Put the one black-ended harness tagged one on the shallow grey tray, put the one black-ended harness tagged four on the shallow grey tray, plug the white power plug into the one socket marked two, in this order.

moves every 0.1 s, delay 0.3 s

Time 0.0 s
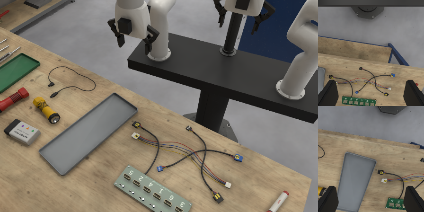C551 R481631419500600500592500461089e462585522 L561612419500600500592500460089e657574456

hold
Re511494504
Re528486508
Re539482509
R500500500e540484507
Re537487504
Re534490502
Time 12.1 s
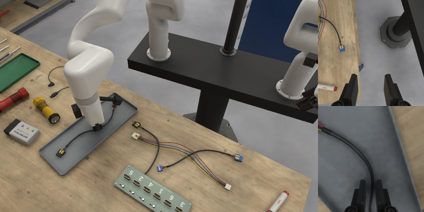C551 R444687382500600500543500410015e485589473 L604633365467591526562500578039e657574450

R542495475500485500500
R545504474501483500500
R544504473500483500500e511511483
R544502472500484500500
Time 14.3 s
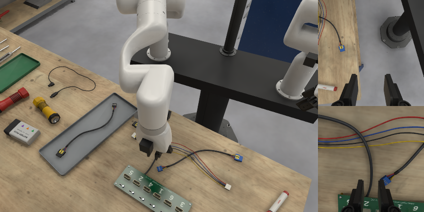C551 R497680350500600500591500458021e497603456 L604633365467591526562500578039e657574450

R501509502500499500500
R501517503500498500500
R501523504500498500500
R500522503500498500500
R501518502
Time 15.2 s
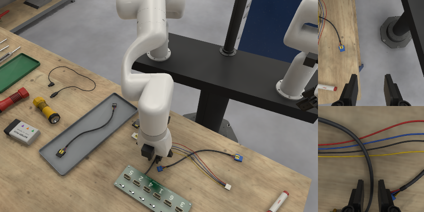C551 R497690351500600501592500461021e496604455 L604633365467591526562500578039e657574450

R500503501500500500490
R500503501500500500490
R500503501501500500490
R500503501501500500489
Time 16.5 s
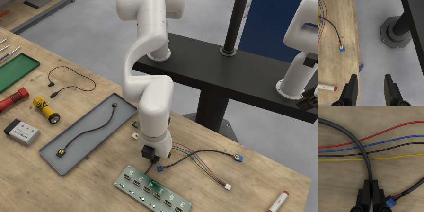C551 R497691352500600500592500461004e496603456 L604633365467591526562500578039e657574450

R496455525
R491447519
R483448513
R479451510
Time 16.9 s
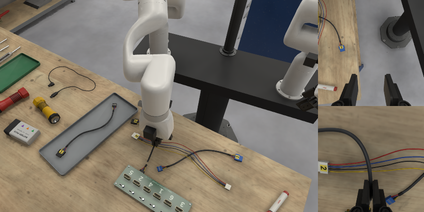C551 R498680363499600500592501461004e497592467 L604633365467591526562500578039e657574450

R482447506
R488455503
R491469502
R495484501
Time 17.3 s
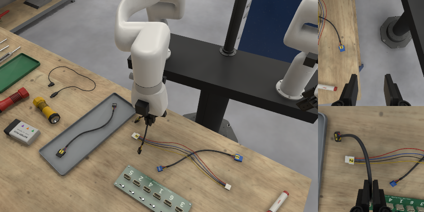C551 R493659370500600500592500461004e496585476 L604633365467591526562500578039e657574450

R498493500
hold
hold
R500500500
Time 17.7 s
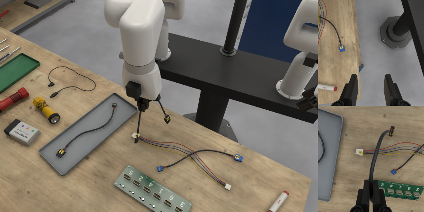C551 R489645371500600500592500461004e495584478 L604633365467591526562500578039e657574450

hold
hold
R500501500
hold
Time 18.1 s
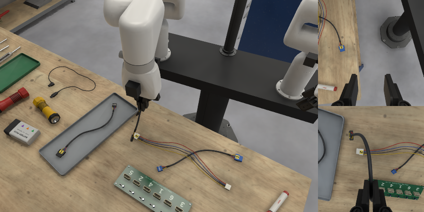C551 R489645371500600500592500461004e495584477 L604633365467591526562500578039e657574450

hold
hold
hold
hold
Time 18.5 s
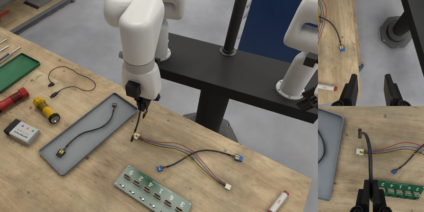C551 R489645371500600500592500461004e495584477 L604633365467591526562500578039e657574450

hold
hold
hold
hold
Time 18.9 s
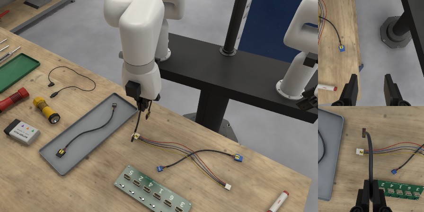C551 R489645371500600500592500461004e495584477 L604633365467591526562500578039e657574450

hold
hold
hold
hold
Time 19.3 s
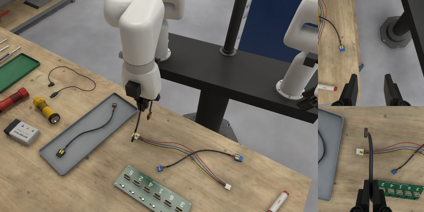C551 R489645371500600500592500461004e495584477 L604633365467591526562500578039e657574450

R493500504500503500500
R484500509500506500500
R470500515500512500500
R462500521500516499500
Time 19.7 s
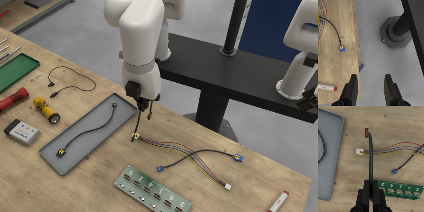C551 R489645371500600500592500461004e495584477 L604633365467591526562500578039e657574450

R456501525500518499500
R453500526500519500500
R453501526500519500500
R453501526500519500500
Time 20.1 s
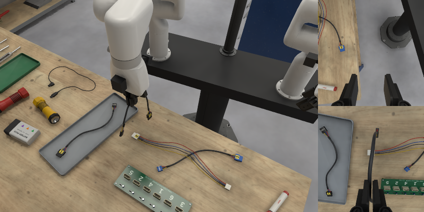C551 R478645377500600500585500447004e494582482 L604633365467591526562500578039e657574450

R453500526500519500500
R454501526501519500500
R456504524501518500500
R462509521500516500500
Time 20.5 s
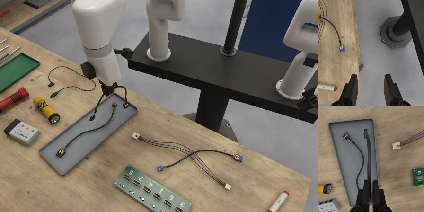C551 R458646388500600500567500426004e492579489 L604633365467591526562500578039e657574450

R477516510500509501500
R490523498500504501500
R500526484
R501524476e496510477 L500500500
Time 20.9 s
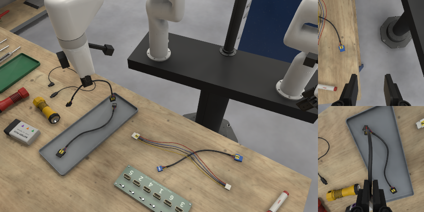C551 R440647398501600500545500411004e490578492 L604633365467591526562500578039e657574450

R502521471
R502523471
R501525472
R501525473
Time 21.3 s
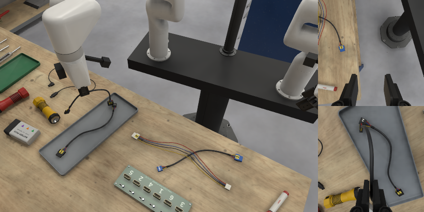C551 R438657393500600500542500409004e488581487 L604633365467591526562500578039e657574450

R501526475
R501527476
R501528477
R501528480
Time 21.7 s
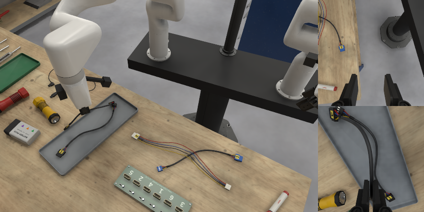C551 R438667382500600501542501409004e485587476 L604633365467591526562500578039e657574450

R501527485
R501525490
R500522492
R499520493500500500510
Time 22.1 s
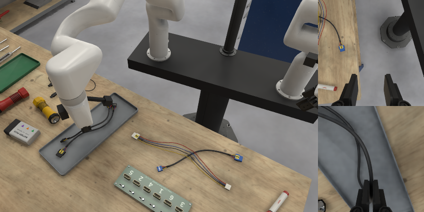C551 R439679372500600501542501409004e482595467 L604633365467591526562500578039e657574450

R500512496
hold
R500499500499500500500
hold
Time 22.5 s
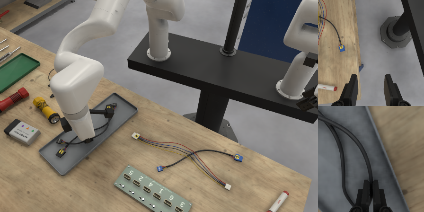C551 R439689368500600501542501409009e480600462 L604633365467591526562500578039e657574450

hold
hold
hold
hold
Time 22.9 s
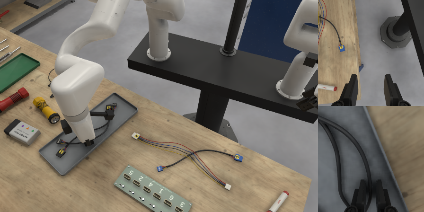C551 R439690368500600500542500409015e480600462 L604633365467591526562500578039e657574450

R500488500 L495502500
R500475501 L488505501501500501500
R497460504 L481508502502500502500
R495457512 L476510501502499503500
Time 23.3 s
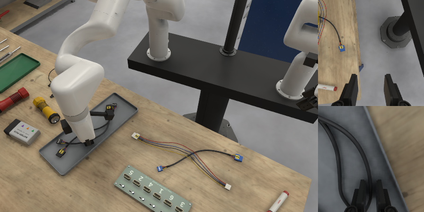C551 R439690368500600500542500409015e480600462 L604633365467591526562500578039e657574450

R490459523 L464514502503499504500
R487464534 L453519504503499505500
R484471541 L448521504504499505500
R484471542 L449520503504498506500
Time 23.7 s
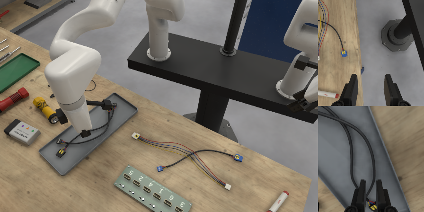C551 R438676370500600500542500409015e481595466 L597636365464589528562500579039e655574448

R483468540 L448520503503498506500
R483471542 L448520503503499506500
R484473539 L447520503503499506500
R487475535 L448521503504498507500
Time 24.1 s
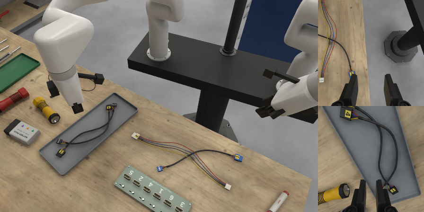C551 R432662386500600500543500409015e483585479 L576644367458585533561499580039e649574441

R491481525 L448520504503498507500
R493488517 L448521502503498506500
R497495508 L448520502503498506500
L448520503504498507500
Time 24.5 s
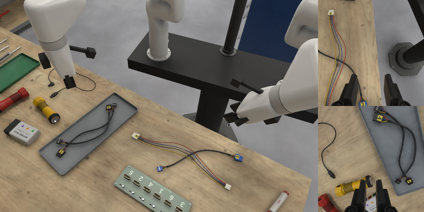C551 R426650402500600500543500409015e486579490 L554653369451579537559500581039e640577433

L448520503504498507500
L448520503503499506500
L447520503503499506500
R500500500 L448519502503498507500
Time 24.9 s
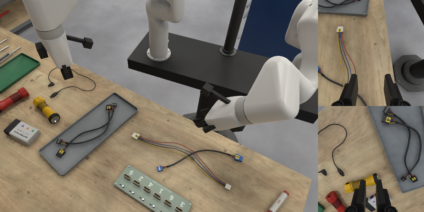C551 R424646407500600500542500409015e487578493 L532661370444572540558500582039e629582425

L448520502504498507500
L448520503504498506500
L450519503503498506500
L454517502503498506500
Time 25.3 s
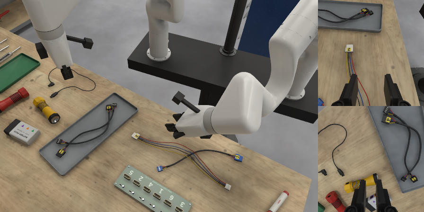C551 R424647407500600500542500409015e487578493 L510670371438565543557500582039e618591417

L466512501502498505500e481525494
L478508500e487517498
L486504499500499502500e492511499
L490504499501499502500
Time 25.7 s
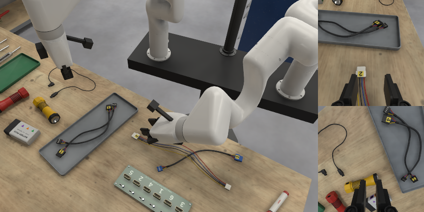C551 R424647407500600500542500409015e487578493 L490678373432558545555499583039e607605410

L494503501
hold
hold
hold
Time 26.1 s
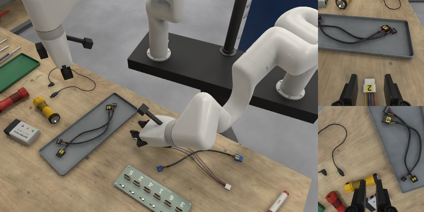C551 R424647407500600500542500409015e487578493 L483681373430555546554500584039e602611409

hold
L500507500
L499515500
L499520500500499500500
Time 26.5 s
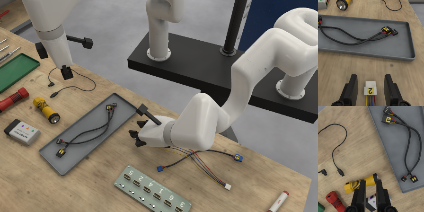C551 R424647407500600500542500409015e487578493 L482681373429554545554500584039e602611409

L499516500
L500512500
L501511500
L500506500
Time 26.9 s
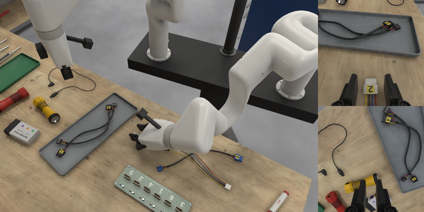C551 R424647407500600500542500409015e487578493 L482687373429554545553500585039e601614408

hold
L500501500500500500462
hold
L500501500
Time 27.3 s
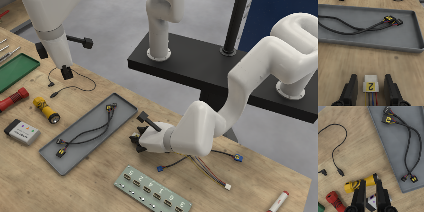C551 R424647407500600500542500409015e487578493 L482690373429554545553500585039e601615408

hold
hold
hold
hold
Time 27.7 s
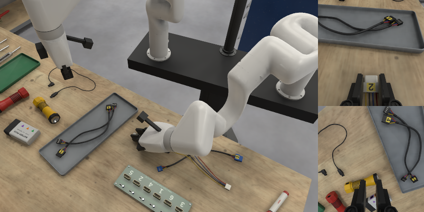C551 R424647407500600500542500409015e487578493 L482690373429554545553500585022e601615408

hold
L500491500
L500482500498502499500
L500477498493505498500
L500482498488508497500
L501488497486510497500
L501489496485511497500
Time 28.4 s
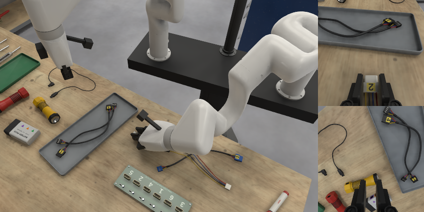C551 R424647407500600500542500409015e487578493 L482687373429555545554501584022e601614408

L501490495485511496500
L500490497485511496500
L501491496485511496500
L502491496485510496500
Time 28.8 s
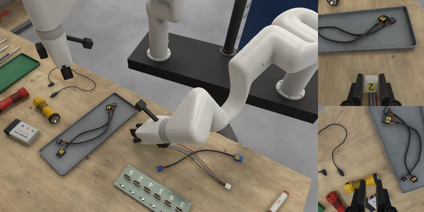C551 R424647407500600500542500409015e487578493 L482680372438566542565514575022e600612411

L501491496485510496500
L500490496485511496500
L501490495485511496500
L502491495485511496500
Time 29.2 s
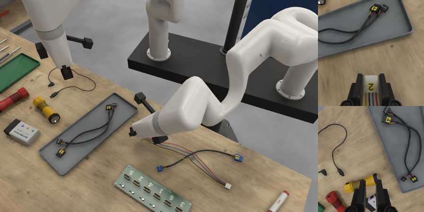C551 R424647407500600500542500409015e487578493 L483677370448578535577525559022e598613413

L501490497485511497500
L500489496485511497500
L501490495485510496500
L501490495485510496500
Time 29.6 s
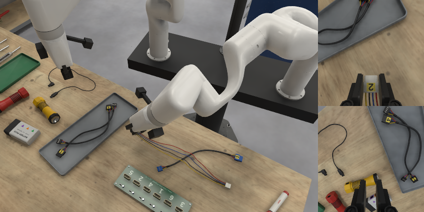C551 R424647407500600500542500409015e487578493 L483673368457587525586532540022e596613415

L500491495485511496500
L500489494484511496500
L501492493484510496500
L501491494485511497500
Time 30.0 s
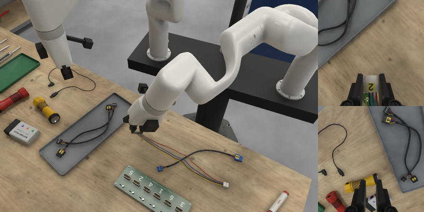C551 R424647407500600500542500409015e487578493 L483668366464593511592534519022e595613418

L501491492485511497500
L501491491485510496500
L500493491485510496500
L500493489484511496500e498495512
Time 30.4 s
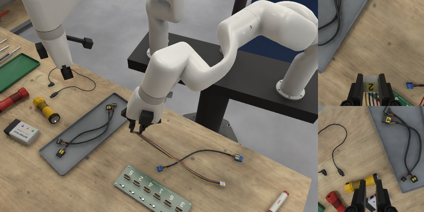C551 R424647407500600500542500409015e487578493 L483664364469595496595531496022e594611422

L502493486484511497500e499494512
L501494485485511497500
L502496479485510497500
L502501473485510496500
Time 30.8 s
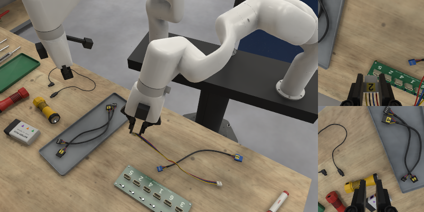C551 R424647407500600500542500409015e487578493 L484661359472594479594522475022e593610426

L503509464485510497500
L503517456487509497500
L504527458490507498500
L502535469494504499500
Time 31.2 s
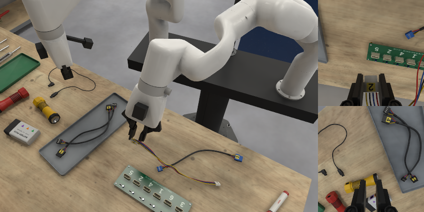C551 R424647407500600500542500409015e487578493 L485659351472589463589510457022e593609427

L500533483497502501500
L500527490
L501514495
L500506499500500500500
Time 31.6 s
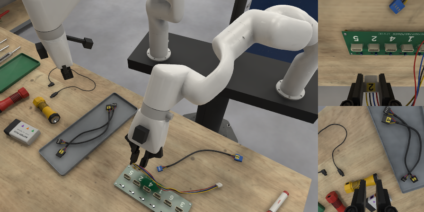C551 R424647407500600500542500409015e487578493 L486670335471584454585500447022e591616421

hold
hold
hold
hold
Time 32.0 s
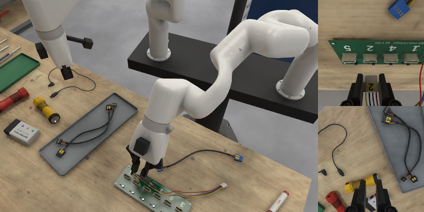C551 R424647407500600500542500409015e487578493 L486677332470583453584500446022e591619420

hold
hold
hold
hold
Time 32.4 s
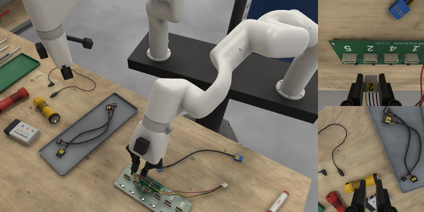C551 R424647407500600500542500409015e487578493 L486677332470583453584500446022e591619420

L500507500
L500513501
L500516501
L499510500
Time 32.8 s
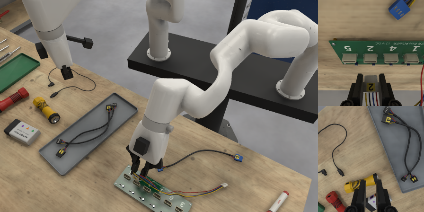C551 R424647407500600500542500409015e487578493 L486677332470583453584500446022e591619420

L499503500
hold
hold
hold
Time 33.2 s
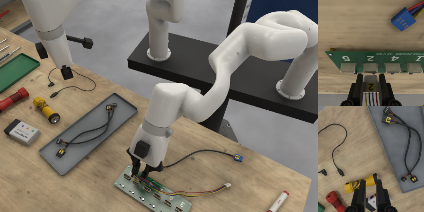C551 R424647407500600500542500409015e487578493 L486682332470583453584500446022e590620420

hold
hold
hold
hold
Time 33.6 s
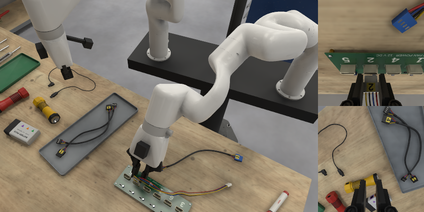C551 R424647407500600500542500409015e487578493 L486683332470583453584500446022e590621420

hold
hold
hold
hold
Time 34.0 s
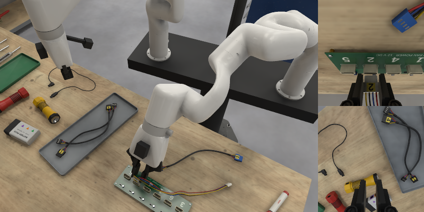C551 R424647407500600500542500409015e487578493 L486682332470583453584500446022e590621420

L500502500
L500504501499501499500
L500506501
L500506501500500499500
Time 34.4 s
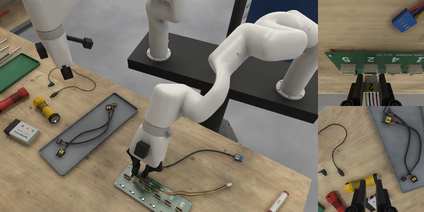C551 R424647407500600500542500409015e487578493 L486682332470583453584500446022e590621420

L501506500
L501508501
L502509501501500499500
L502511501
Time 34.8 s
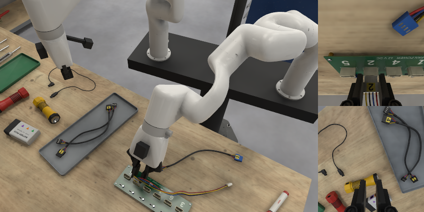C551 R424647407500600500542500409015e487578493 L486684332470583453584499446022e590621420

hold
hold
L502510501502500498500
hold
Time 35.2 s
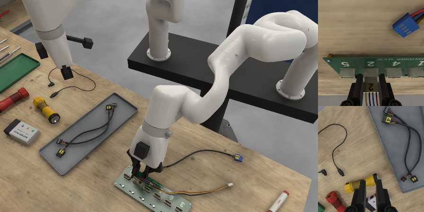C551 R424647407500600500542500409015e487578493 L486684332470583452584499446022e590621420

hold
hold
L502512501
L503514501
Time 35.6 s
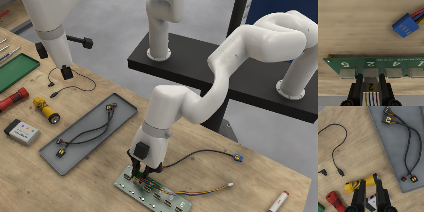C551 R424647407500600500542500409015e487578493 L486684332471583453584499446022e590622420

L503516502503499498500
L504517502
L504519502503500497500
L504521502
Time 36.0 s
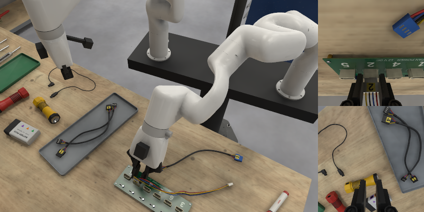C551 R424647407500600500542500409015e487578493 L486685332470583453584499446022e590622420

L505523503
L505525503503499497500
L505527503504499496500
L506529503
